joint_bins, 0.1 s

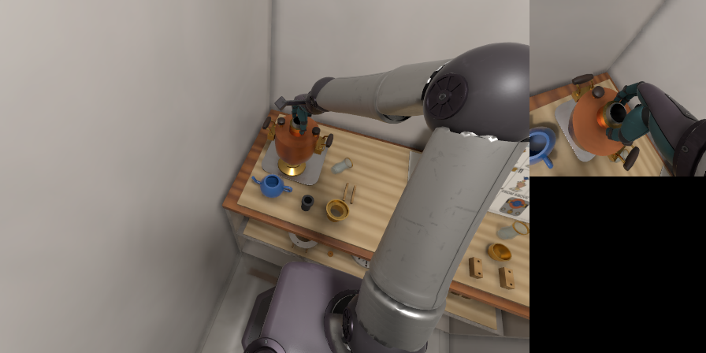R joints -12 35 18 96 -29 16 21, 568 268 263, -1 0 -100, 88 48 -1, 52, tips 14 13 124, 24 81 125, 6 80 125, -9 40 62, -21 39 56. Torso joints 748. Base. Camera 5 178 858, 48 18 -86, 35 -94 0

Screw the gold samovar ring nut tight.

102 131 103 124 121 142 171 100 128 128 128 128 128 128 128 128 128 128 128 127 128 128 128 128 128 128 128
